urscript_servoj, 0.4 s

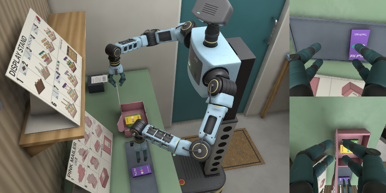R joints 56 39 -52 91 68 -99 -141, 527 -186 1055, 0 10 -100, -100 -3 0, 18, tips 19 -17 131, 19 17 131, -19 17 131, -19 -17 131. L joints 29 43 -47 99 49 -90 -46, 453 239 910, 0 -1 -100, -7 100 -1, 63, tips 18 40 131, 19 -40 131, -19 -40 131, -19 40 131. Torso joints 843. Base. Camera 515 973 2068, -9 -70 -70, -99 15 -2
servoj([0.9746, 0.6843, -0.9121, 1.5872, 1.1887, -1.7287, -2.4622]) # right
rq_move(215) # right
set_thumb([0.019, -0.017, 0.131]) # right
set_index([0.019, 0.017, 0.131]) # right
set_middle([-0.019, 0.017, 0.131]) # right
set_ring([-0.019, -0.017, 0.131]) # right
servoj([0.5133, 0.7530, -0.8250, 1.7362, 0.8602, -1.5638, -0.8042]) # left
rq_move(110) # left
set_thumb([0.018, 0.040, 0.131]) # left
set_index([0.019, -0.040, 0.131]) # left
set_middle([-0.019, -0.040, 0.131]) # left
set_ring([-0.019, 0.040, 0.131]) # left
set_torso([0.843])
set_base([0.000, 0.000, 0.0000])

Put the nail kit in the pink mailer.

servoj([0.9744, 0.6852, -0.9118, 1.5864, 1.1889, -1.7283, -2.4637]) # right
rq_move(214) # right
servoj([0.4642, 0.8295, -0.7922, 1.6025, 0.8965, -1.4315, -0.9477]) # left
set_middle([-0.019, -0.041, 0.131]) # left
set_base([0.000, 0.000, 0.0002])
